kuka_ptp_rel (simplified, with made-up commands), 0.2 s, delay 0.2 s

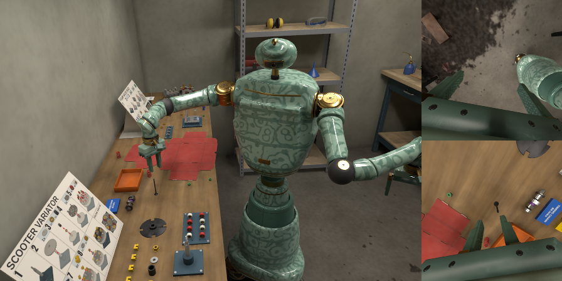R joints 72 62 -60 96 122 -121 -5, 480 -387 141, 0 1 -100, 97 -23 0, 34. L joints 69 14 95 120 65 131 0, 154 573 83, 0 0 -100, 0 -100 0, 110. Torso joints 349. Base. Camera 1312 393 832, -77 -45 -46, -49 87 -4

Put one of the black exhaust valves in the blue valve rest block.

R: PTP_REL {A1 -0.11, A2 -0.14, A3 0.00, A4 -0.41, A5 -0.26, A6 0.21, A7 -0.41}
L: PTP_REL {A1 -0.02, A2 -0.05, A3 -0.04, A4 -0.01, A5 0.00, A6 0.01, A7 0.07}
